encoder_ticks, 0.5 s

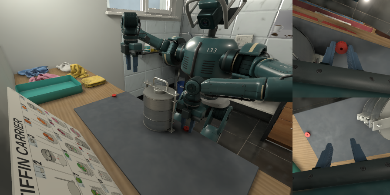R joints 123 44 -101 104 -64 96 -121, 420 -181 240, 0 1 -100, -1 100 1, 42. L joints 96 41 -106 124 -94 77 -91, 351 129 23, 0 -1 -100, -10 99 -1, 28. Torso joints 346. Base. Camera 815 368 433, -59 -66 -47, -75 66 1
3448,2543,895,3227,1319,3137,666,42,3135,2515,838,3460,983,2921,1009,28,346,0,0,2048

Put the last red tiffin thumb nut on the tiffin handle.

3413,2737,863,3228,1218,3167,480,42,3145,2519,844,3465,996,2931,1004,21,346,0,0,2048
